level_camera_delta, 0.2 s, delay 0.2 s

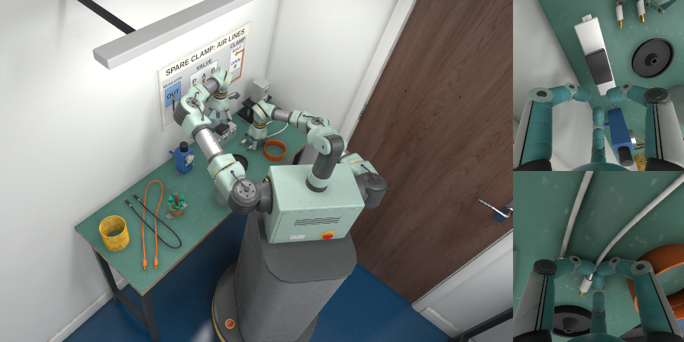R 185 1389 1257, 0 100 0, 75 0 -66, 2, tips 0 -15 132, 6 2 133, -4 2 132. L -5 1229 1247, 0 100 0, 89 0 -47, 26, tips 0 21 132, 18 -10 133, -18 -11 133. Base. Camera 2188, 11 78 62, 99 -14 0

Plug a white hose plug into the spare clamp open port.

R510471503506499508498t500505497i490496493m508495494 L555523517500503500501t500500500i500500500m500500500 B500500500
